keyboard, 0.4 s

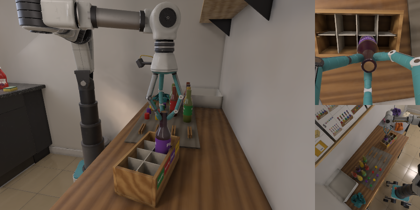R 22 208 532, 1 100 1, 78 -1 63, 20, tips 0 -14 199, 16 9 199, -14 9 199. Base. Camera 427, 0 30 95, 100 -1 0

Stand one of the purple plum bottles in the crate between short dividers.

> f18 z4
